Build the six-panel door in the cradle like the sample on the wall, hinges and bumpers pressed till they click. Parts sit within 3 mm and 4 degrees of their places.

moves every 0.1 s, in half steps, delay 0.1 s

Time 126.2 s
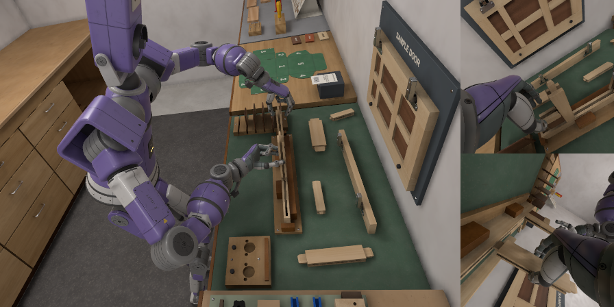C542 R510688441599510496504501600028t515524624i523567625m506567625r490544556e434667350 L516681495494600492401495509036t515479625i524428625m506428625r490460566e445637559

R500510500
R500510500
R500512500
R500510500
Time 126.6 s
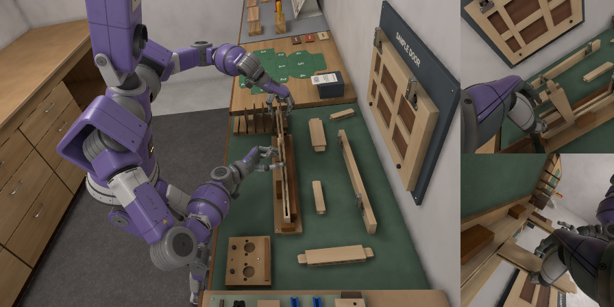C542 R510691441599510496504501600029t515524624i523567625m506567625r490544556e433668351 L516681495494600492401495509036t515479625i524428625m506428625r490460566e445637559

R500506500
R500500500
hold
hold
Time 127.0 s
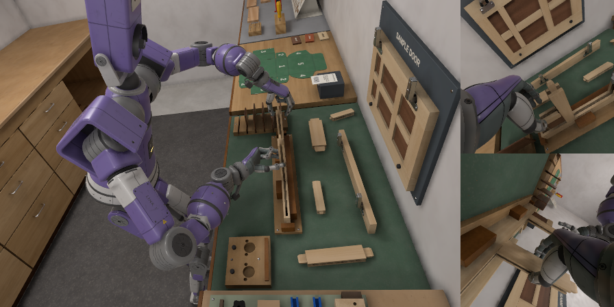C542 R509691441599510496504500600029t514524624i523567625m506567625r490544556e433669351 L516681495494600492401495509036t515479625i524428625m506428625r490460566e445637559

hold
hold
hold
Rt503525493i499486496m500488495 L501496510t500498500
Rt501511498i500494499m500494498 L501494523
